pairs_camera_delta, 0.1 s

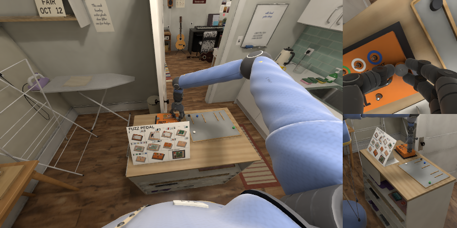R 52 32 1048, 0 69 73, 89 34 -32, 15, tips 0 -20 174, 15 19 177, -15 17 177. Base. Camera 867, 0 -68 -73

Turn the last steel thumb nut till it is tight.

position x=+1 y=+0 z=+1 rotation rx=+0.0 ry=+9.8 rz=+10.6 grip=-15 thumb thumb_x=+0 thumb_y=+19 thumb_z=-8 index index_x=+0 index_y=-16 index_z=-6 middle middle_x=+0 middle_y=-16 middle_z=-7 | base forward=+0 left=+0 turn_left=+0.0
